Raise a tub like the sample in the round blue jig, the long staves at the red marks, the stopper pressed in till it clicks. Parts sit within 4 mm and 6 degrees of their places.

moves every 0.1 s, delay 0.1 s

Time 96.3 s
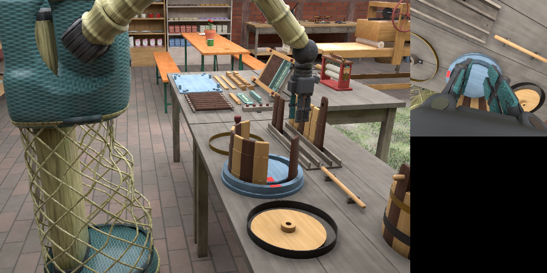C521 R591613596500600500522500403034e505473569

R516497559500536500500e508505562
R516497559500536500500e505508561
R517496559500536499500e503511560
R518498557500536499500
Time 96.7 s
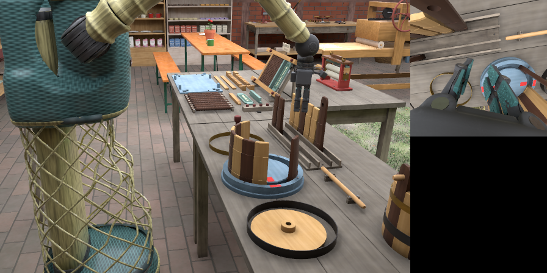C521 R598612622500600500468500405034e509475597

R519498554500537499500
R522499548501537500500
R525500542501536500500
R528501530500533499500
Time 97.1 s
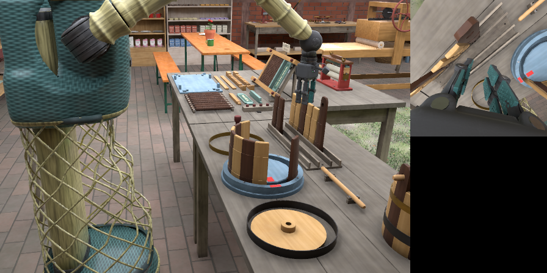C521 R608611645500600500422500437034e511484621

R529502520500530499500
R525504511500524499500
R520506505500518499500
R513506501500511499500
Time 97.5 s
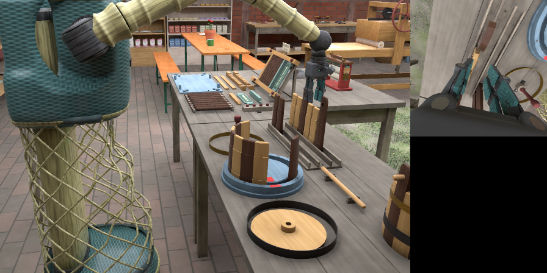C521 R620613653500600500404500474034e515497632

R507506500500505499500
R502505500500502500500
hold
hold
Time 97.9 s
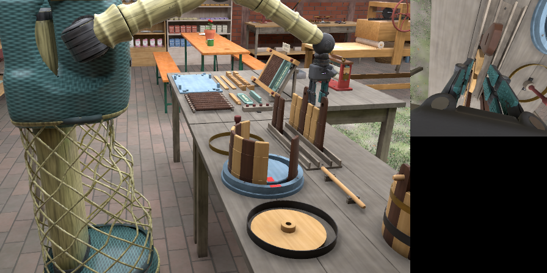C521 R622615653500600500402500481034e517503633

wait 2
R500500500
hold
R500501499
hold
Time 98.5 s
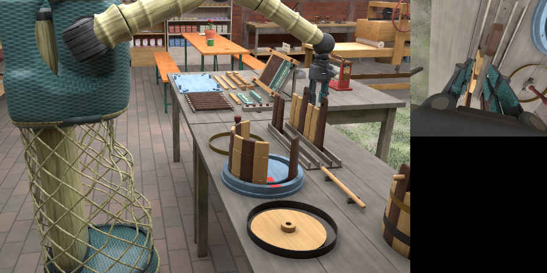C521 R622615653500600500402500481034e517503633

hold
hold
R499509499
R499519499
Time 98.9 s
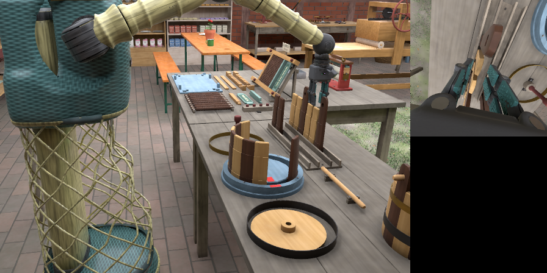C521 R623616653500600500402500481034e517503633

R500523499
R500521500
R500514500
R499507500
